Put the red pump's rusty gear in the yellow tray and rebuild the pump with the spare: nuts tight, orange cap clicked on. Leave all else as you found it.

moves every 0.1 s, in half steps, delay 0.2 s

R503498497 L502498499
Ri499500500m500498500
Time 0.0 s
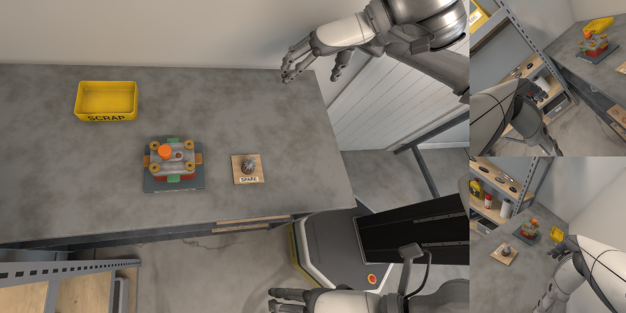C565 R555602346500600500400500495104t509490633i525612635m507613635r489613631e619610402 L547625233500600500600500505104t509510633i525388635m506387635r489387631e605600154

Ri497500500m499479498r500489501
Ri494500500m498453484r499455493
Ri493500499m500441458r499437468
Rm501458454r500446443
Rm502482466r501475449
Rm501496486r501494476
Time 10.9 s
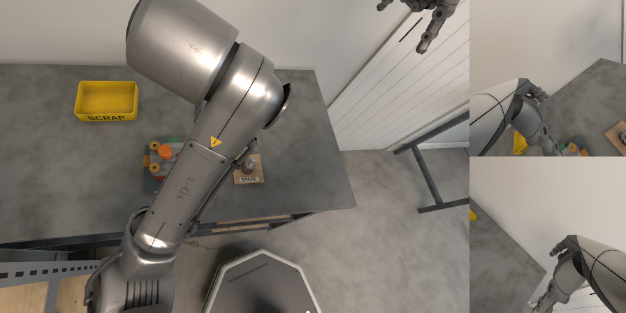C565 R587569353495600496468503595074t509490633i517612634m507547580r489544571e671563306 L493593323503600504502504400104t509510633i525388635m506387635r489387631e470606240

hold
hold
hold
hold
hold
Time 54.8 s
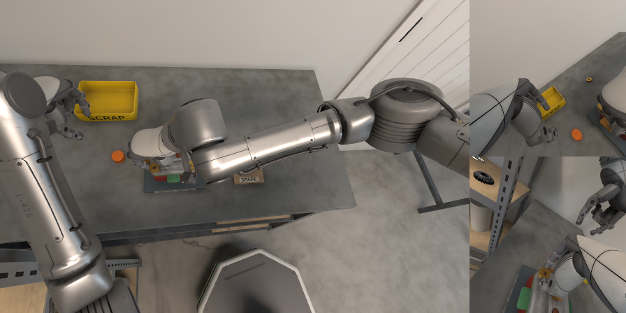C565 R465643301500600500401500510009t516533634i520568636m507548569r489545561e578578305 L431619315511599501500501400024t514477634i516422635m507453580r489456571e462613225

Rt500500499i498501500
hold
Rt500499500i500500499
Rt499496500i500504499
Ri500505499m500499503r500499504
Rm500499506r500499505
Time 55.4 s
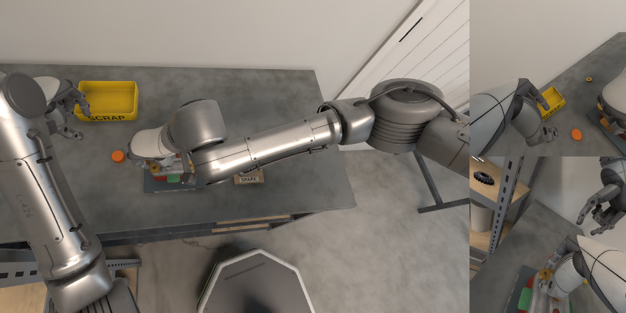C565 R465643301500600500401500511013t515530634i516571636m507548572r489545563e578578305 L431619314511599501500502400024t514477634i516422635m507453580r489456571e462613225

Rt500500501i500501500r500499506
R509498508500508500500i500499500m500500505
R522496526500520500500r500500503
R530496516500532500500
R524498479500536500500
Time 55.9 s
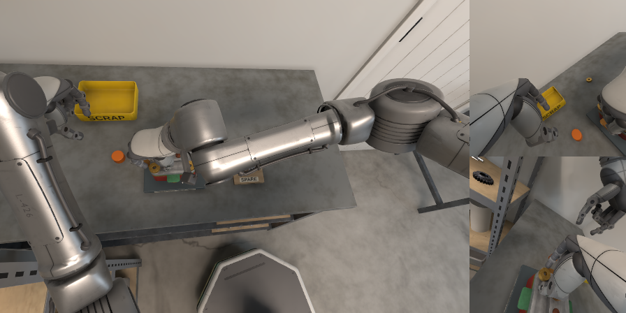C565 R466643302500600500401500514017t515527634i516575635m507546578r489543570e580579305 L431619315511599501500502400024t514477634i516422635m507453580r489456571e462613225

R505498448502536499500
R486498438502536499500m499501501
R462498453500536500500i502490500
R444500496500536500500i502486499e425488462
R452496534500528500500e436462487
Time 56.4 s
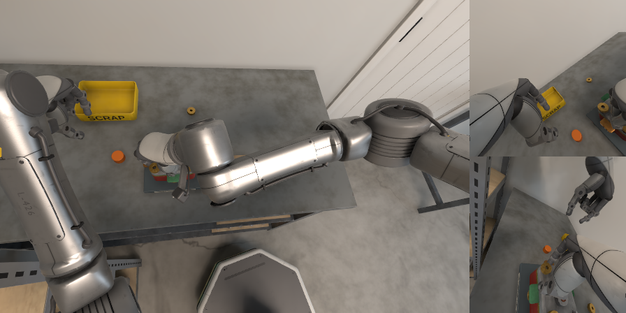C565 R467642296500600500411500545021t515527635i515582636m507547580r489544571e577588297 L431619315511599501500501400024t514477634i516422635m507453580r489456571e462613225

R491496548500516500500i500499500e478470508
R525498547501506502500i500502500e514490519
R539498554t501504499
R547498536t502511498
R556498491t502511498
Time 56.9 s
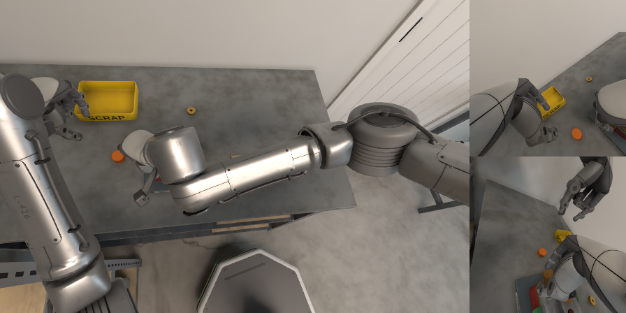C565 R463642303500600500420500560026t513518635i517573635m506547580r489544571e573583298 L431619314511599502500502400024t514477634i516422635m507453580r489456571e463613225

R544498456t500503499
R511498448t500500501
R481500450t500498501
R468498448e459498477
R459500465i502491499
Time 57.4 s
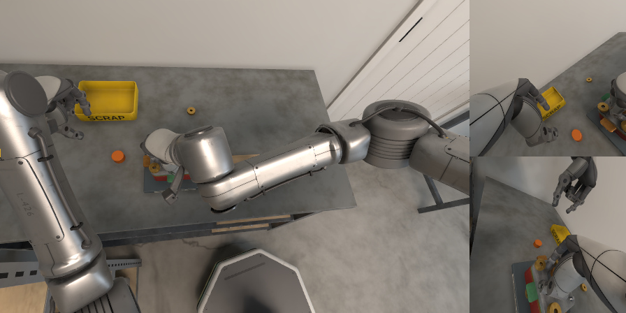C565 R470642301500600501420499560018t515529634i515578636m506547580r489544571e578587299 L431619315511599501500502400024t514477634i516422635m507453580r489456571e462613225

R447498503i502487499e445474482
R461496537i500495500e456458501
R497496545i499500500e489462520
R527498546
R540498555
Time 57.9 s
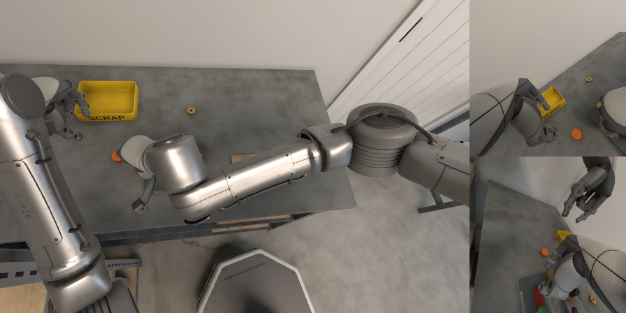C565 R460642299500600500419500559017t515526635i517572636m506547580r489544571e569581297 L431619314511599502500502400024t514477634i516421635m507453580r489456571e462613225

R547498539t502510499
R557500493t502511498
R545500458t501504499
R511498448t500499500e499506496
R481498450t500498501m500499500
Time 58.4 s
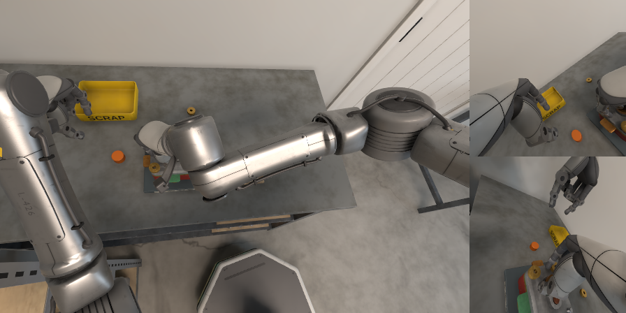C565 R470642305500600500420500560015t515529634i516573635m506548580r489544571e580582303 L431620315511599501500501400024t514477634i516421635m507453580r489456571e462613225

R468496451i501499500
R459498465i502491499
R449498502i502487499e446480478
R461496534i500495499e458460497
R495496546i500499500e489462518
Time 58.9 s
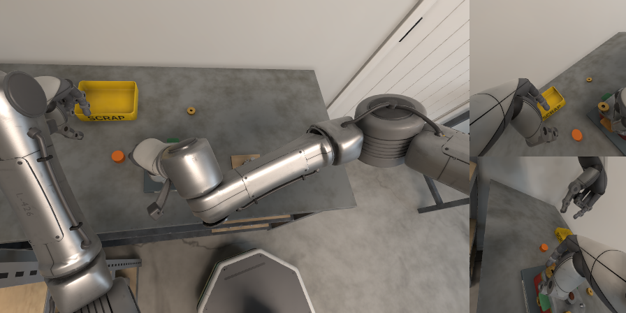C565 R464642295500600500420500559017t515527635i516575636m506547580r489544571e570581298 L431619314511599501500501400024t514477634i516421635m507453580r489456571e462613225

R526496549i500501500
R539496554
R547498539t502510498
R556498494t502511498
R544498459t501503499
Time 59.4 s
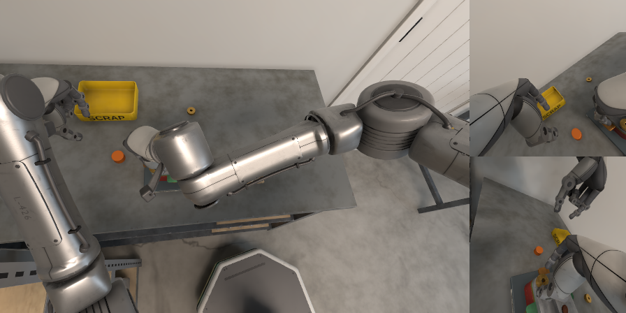C565 R465642306500600500420500560021t514523635i517573635m506547580r489544571e574577303 L431619314511599502500502400024t514477634i516421635m507453580r489456571e463613225

R511496448
R481498450t500498501e469500482
R468498448i500499500
R459500465i502491499
R449498505i502487499
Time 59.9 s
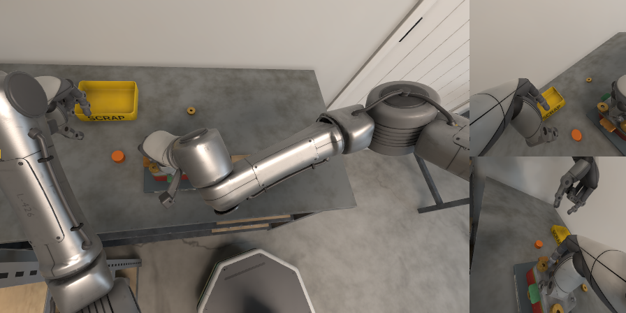C565 R469642298500600500420499560021t515528634i514583636m506547580r489544571e575579302 L431619315511599501500501400024t514477634i516421635m507453580r489456571e462613225

R461494537i500495499
R497496545i500499500
R527498546i499501500
R539498554
R546498537t502511498i500501500e536494527
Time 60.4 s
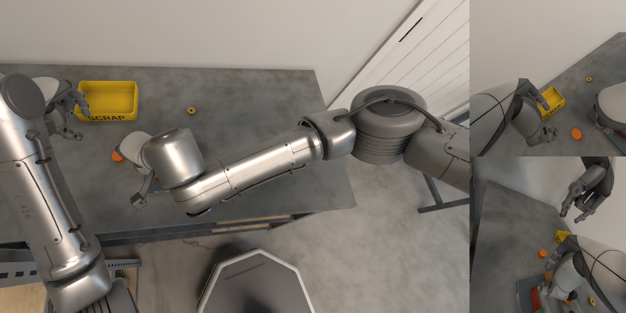C565 R460642300500600499419501559022t514521635i517572635m506547580r489544571e570577300 L431619314511599502500502400024t514477634i516421635m507453580r489456571e462613225

R556498494t502511498e545504524
R545498458t501503499e532510512
R511498448t500499500
R481496450
R468498448
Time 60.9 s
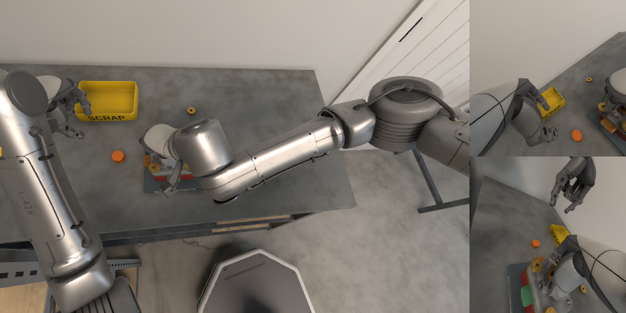C565 R471642302500600500420500559014t515529633i517574635m506547580r489544571e578578305 L431619315511599501500501400024t514477634i516421635m507453580r489456571e462613225

R472500468i502491499
R489502515i502487499
R500500540
R505500530i500499500
Ri499500500
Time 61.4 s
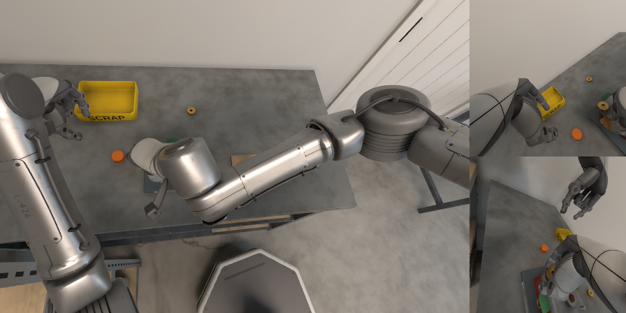C565 R465642298500600500420500559016t515528634i517573636m506547580r489544571e574579302 L431619314511599502500502400024t514477634i516421635m507453580r489456571e462613225

Ri499501500
hold
Ri500501500
hold
R514496507
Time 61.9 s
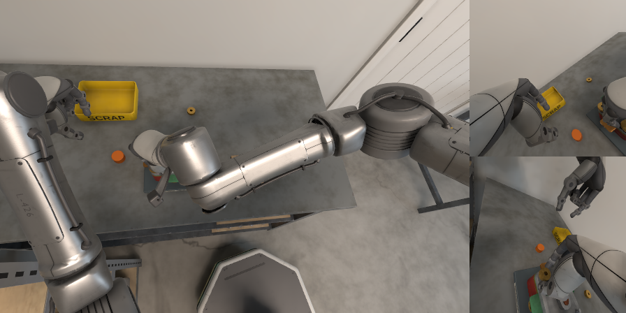C565 R465642301500600500419500559016t515528634i516573636m506547580r489544571e574578302 L431619314511599501500502400024t514477634i516421635m507453580r489456571e463613225

R533494516e523492520
R535494507
R516496476
R492498451
R474498446
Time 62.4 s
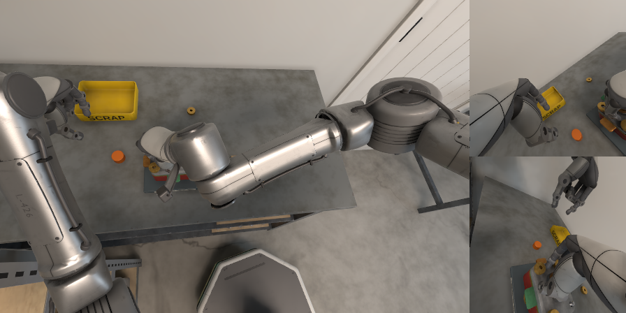C565 R470642302500600500419500559016t515528634i517574636m506547580r489544571e578578304 L431619315511599501500501400024t514477634i516421635m507453580r489456571e462613225

R457498463i502491499
R446498502i502486498
R461496537i500494499
R497498548i500499500e495484507
R525498547i500501500
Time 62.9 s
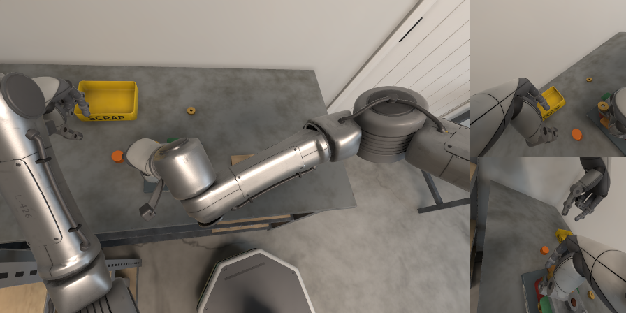C565 R460641297500600500419500559016t515528634i517573635m506547580r489544571e568578299 L431619314511599502500502400024t514477634i516421635m507453580r489456571e462613225

R539498554
R547498539t502510499
R557500493t502511499i499501500
R544498456t500504500
R509496447t500500501
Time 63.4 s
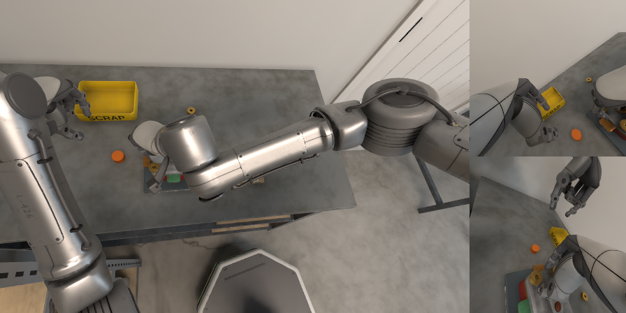C565 R467641307500600500420500560017t515527634i517573635m506547580r489544571e577577305 L431619315511599501500501400024t514477634i516421635m507453580r489456571e463613225

R481496450e466500482
R469498450i501498500
R459500465i502490500
R447500503i502486499
R461496537i500495499
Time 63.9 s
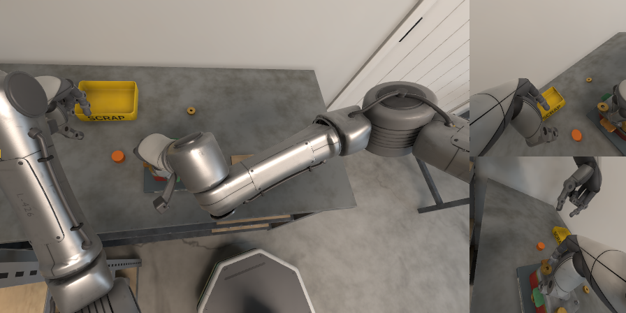C565 R466641295500600500420500560020t515528635i515581636m506547580r489544571e572579301 L431619315511599501500501400024t514477634i516421635m507453580r489456571e462613225

R495496546i500500499
R527498546i500502500
R539498554e531490526
R548498540t502509498
R557498495t502511498
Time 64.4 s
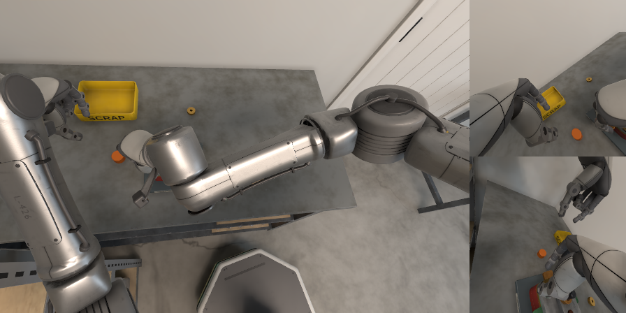C565 R462641302500600500420500559025t513518636i517573635m506547580r489544571e572577302 L431619314511599502500502400024t514477634i516421635m507453580r489456571e463613225

R544500459t501504499
R511498448t500499500
R481496450
R468498448i500498500
R462498462i502491499e456496477
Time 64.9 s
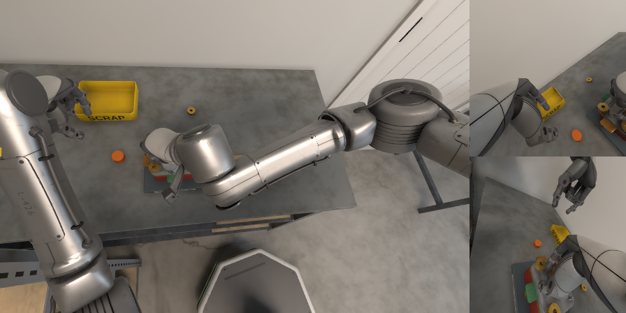C565 R470641300500600501420499560018t515528634i515579636m506547580r489544571e577579303 L431619315511599501500501400024t514477634i516421635m507453580r489456571e462613225

R459498496i502487498e455486481
R469496532i501495499
R491498550i500499500
R513498555i499501501
R529496554
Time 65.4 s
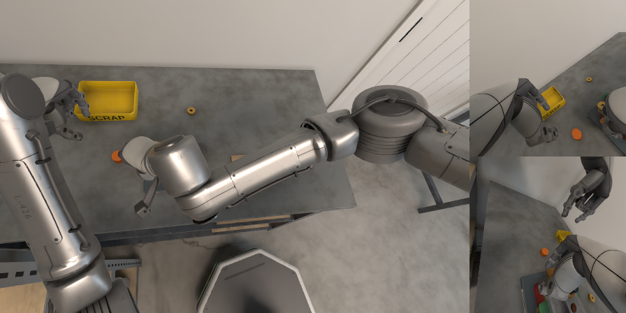C565 R461641299500600500419500559016t515527634i517572635m506547580r489544571e569577300 L431619314511599502500502400024t514477634i516421635m507453580r489456571e462613225

R541498538t502511499
R547500499t502513499
R539500463t501504500e528508510
R518496445t500500501
R493494443t500498500
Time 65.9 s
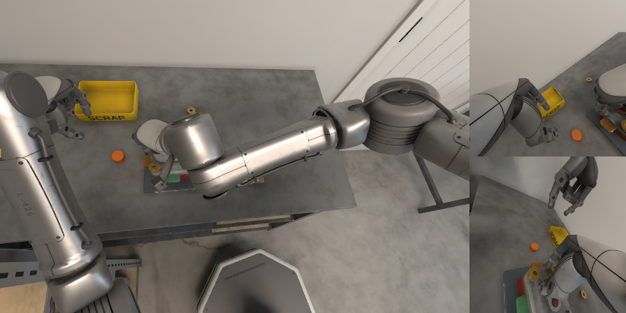C565 R469642305500600500420500559015t515529634i516574636m506547580r489544571e578578304 L431620315511599501500501400024t514477634i516421635m507453580r489456571e462613225

R477498446
R463500463
R458500497i503486498
R467496532
R490496549i500499499
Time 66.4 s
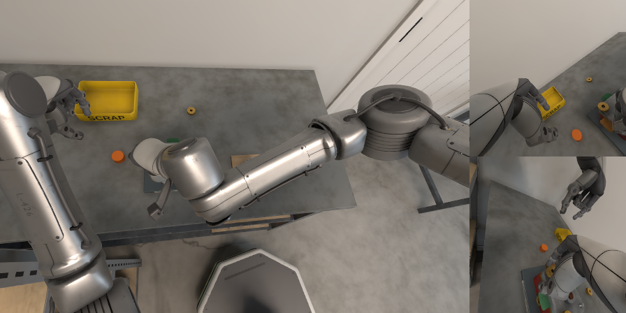C565 R464641295500600500420500559017t515528634i516575636m506546580r489544571e571579300 L431619314511599501500502400024t514477634i516421635m507453580r489456571e462613225

R513498555i499502500e510486518
R532498555
R543498540t502510499
R547498499t502512499
R537498463t501504500
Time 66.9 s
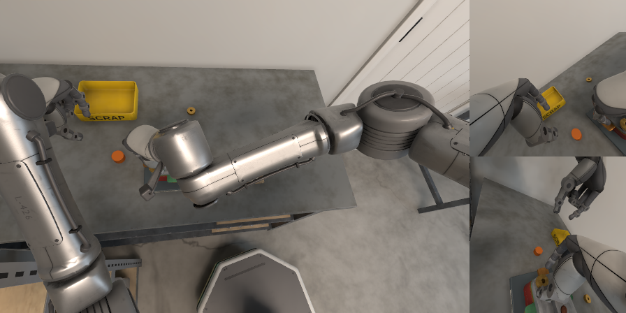C565 R465641306500600500420500560021t514523634i517573635m506547580r489544571e574576303 L431619314511599502500502400024t514477634i516421635m507453580r489456571e462614225

R515496444t500500501
R493496443t500498500
R477498446
R475500469i502490500e467496484
R486502515i502486499e485488498
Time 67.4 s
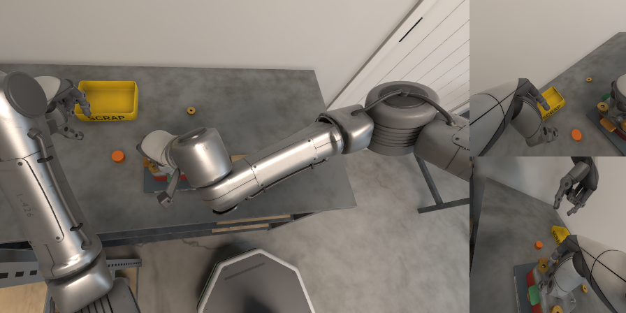C565 R469641298500600500420499560021t515528634i514584636m506547580r489544571e575580302 L431619315511599501500501400024t514477634i516421635m507453580r489456571e462614225

R500500543
R505500530i500497499
hold
R502498499i500501500
Ri499502500
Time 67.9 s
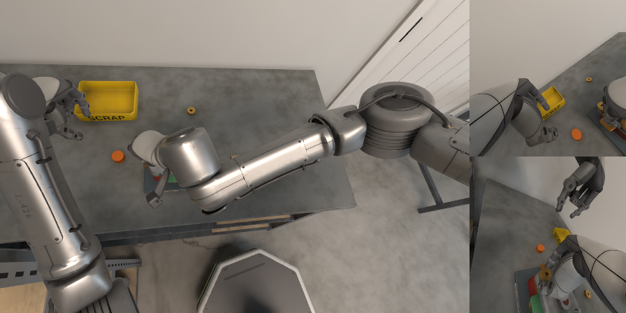C565 R466642301500600500419500559015t515528634i517571635m506547580r489544571e574578302 L431619315511599501500501400024t514477634i516421635m507453580r489456571e462614225

hold
hold
hold
hold
hold
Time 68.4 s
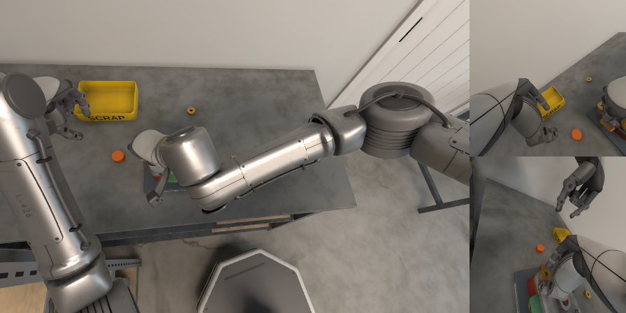C565 R465642301500600500419500559016t515528634i516573635m506547580r489544571e574578302 L431619314511599501500502400024t514477634i516421635m507453580r489456571e462614225

R522496510
R539494517
R530494495
R505496464
R481498448
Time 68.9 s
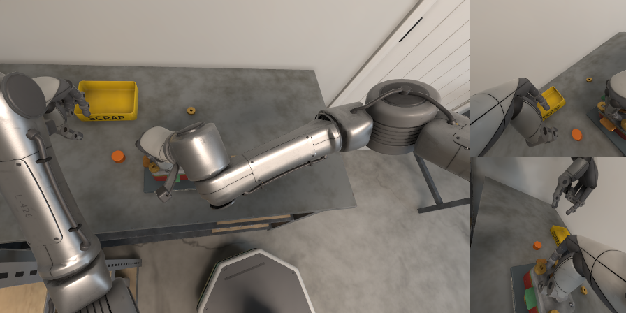C565 R470641302500600500420500559016t515528634i516573635m506547580r489544571e578579304 L431619315511599501500501400024t514477634i516421635m507453580r489456571e462614225

R467500447i501496500e458498476
R458500476i502488499
R459498517i502489499
R477496544i500497500
R502498554i500501500
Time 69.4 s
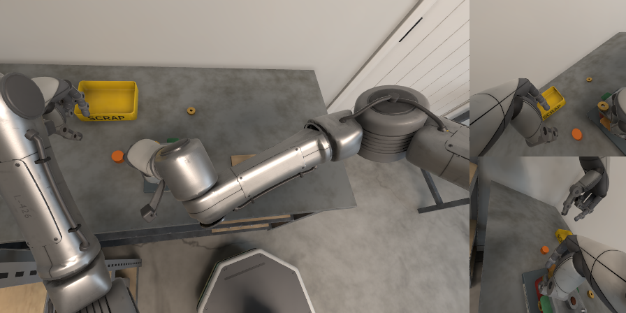C565 R462641296500600500419500559016t515528634i517573635m506546580r489544571e570578300 L431619314511599502500502400024t514477634i516421635m507453580r489456571e462613225

R523498551
R532498546
R522502504t502512499
R511502461e503508497
R503500455t500501500
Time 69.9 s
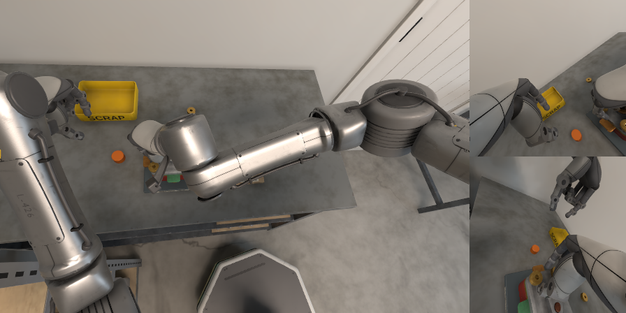C565 R465641306500600500420500559017t515527634i517574635m506547580r489544571e574577303 L431619315511599501500501400024t514477634i516421635m507453580r489456571e462613225

hold
hold
hold
hold
hold
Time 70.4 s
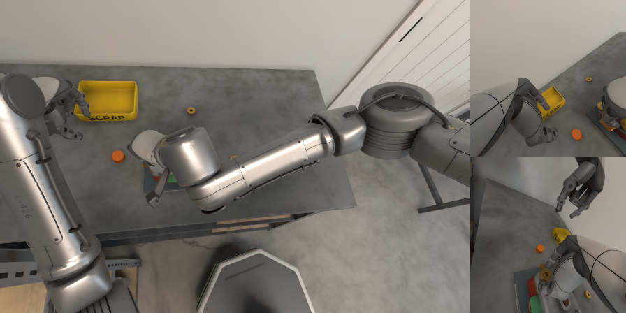C565 R465642301500600500419500559016t515528634i517574635m506547580r489544571e574578302 L431619314511599501500502400024t514477634i516421635m507453580r489456571e462613225

hold
hold
Rt500503500i499497500
R504498499t501504500i500496500
Ri500496500
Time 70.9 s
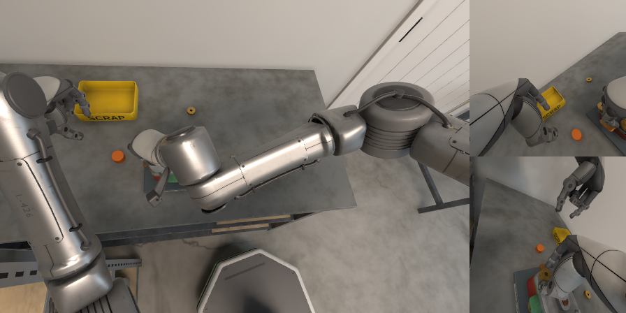C565 R465642301500600500419500559015t515528634i517573635m506547580r489544571e574578302 L431619314511599501500502400024t514477634i516421635m507453580r489456571e462613225

Rt500499500i500495500
Rt500504499i500495499
Rt501512497i501489497m500500497r500500497
Rt502520494i503482493
Rt502519494m500500496r500500497
R503494497t502520494i503482494m500500497r500500497
R503486497t502519494m500500497r500500497
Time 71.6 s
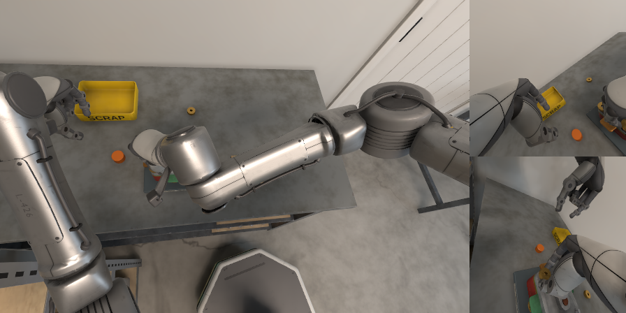C565 R466642301500600500420500559009t516532634i517568635m507547577r489544569e574578302 L431619315511599501500501400024t514477634i516421635m507453580r489456571e462613225

R503484497t502519494m500500497r500500497
Rt502519494m500500497r500501497
Rt502519494m500500497r500501497
R503494497t502518494m500500497r500501497
Rt502518494m500500497r500501497
